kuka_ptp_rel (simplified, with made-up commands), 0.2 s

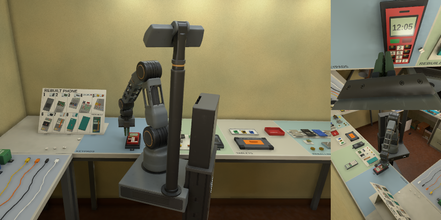R joints 39 10 130 0 40 26, 319 -208 74, 0 0 -100, -90 -44 0, 4. Torso joints 481. Base. Camera -260 1043 735, 25 -90 -35, -96 -28 4

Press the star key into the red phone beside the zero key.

PTP_REL {A1 -6.05, A2 5.39, A3 -7.74, A4 -0.17, A5 2.41, A6 -1.38}
GRIP(30.0)
